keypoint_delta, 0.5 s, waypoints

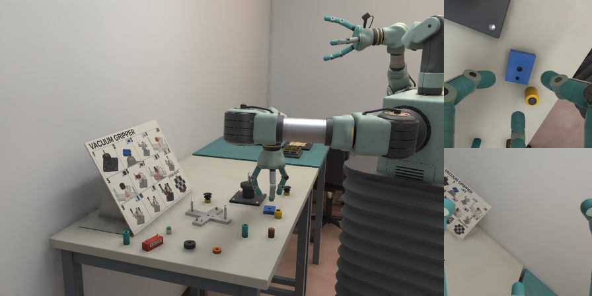R 388 -22 1557, -100 7 6, 5 -12 99, 142, tips 0 -82 147, 71 41 147, -71 41 147. L 161 469 1298, 0 100 0, 85 0 52, 58, tips 0 37 146, 32 -18 147, -32 -19 147. Base. Camera 538, 0 24 97, 100 -1 0

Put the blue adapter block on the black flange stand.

R500500500500500500500500500 L500557499503501484497501517t500500500i500500500m500500500 B500500500
